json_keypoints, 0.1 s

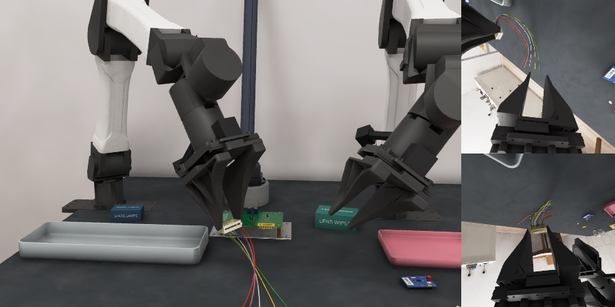R 382 9 95, 35 44 -83, -72 69 6, 31. L 398 169 111, 20 -59 -79, -4 80 -60, 28. Camera 981 98 310, -97 -13 -20, -13 99 -1
{"right": {"points": [339.9, -43.5, 193.6, 400.7, -8.3, 93.0, 363.6, 27.1, 96.0]}, "left": {"points": [374.4, 239.3, 205.3, 396.9, 188.1, 96.4, 398.9, 149.6, 125.7]}}

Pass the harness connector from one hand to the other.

{"right": {"points": [350.6, -52.2, 193.9, 406.9, -6.4, 95.4, 368.7, 21.6, 98.0]}, "left": {"points": [371.5, 229.2, 196.6, 397.2, 168.9, 93.3, 399.2, 133.2, 126.0]}}
